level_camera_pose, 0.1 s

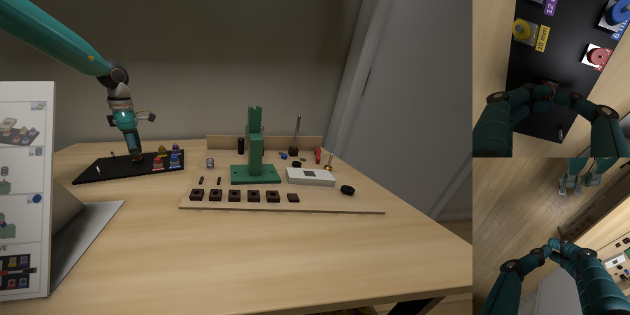R 353 -70 -76, 0 100 0, -80 -1 60, 0, tips 0 -7 145, 12 3 146, -12 3 146. L -334 222 478, -3 100 3, 52 4 -85, 1, tips 0 11 129, 12 -7 129, -12 -8 129. Base. Head 37 26. Camera 266, 0 44 90, 100 0 0
R588483231500600500420499560000t500500500i500500500m500500500 L416555369497600503552504415001t500500500i500500500m500500500 B500500500 E500500

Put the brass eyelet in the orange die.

R588482231t500501500i500499499m500499499 L416556370497600503552504415021t500508501i500486501m500488501
